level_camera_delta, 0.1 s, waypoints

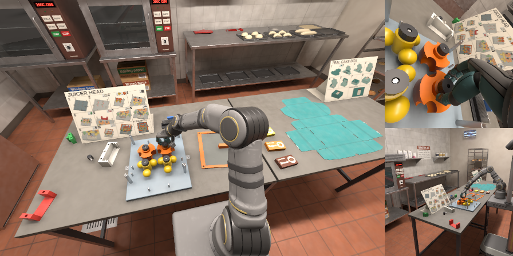R -143 620 462, 2 100 0, -92 2 40, 35, tips 12 15 104, 18 62 105, 3 64 105. Base. Head -12 47. Camera 713, 0 73 68, 100 0 0

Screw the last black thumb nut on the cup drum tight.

R500499501499450503501t500500500i501501500m500500500 B501501499
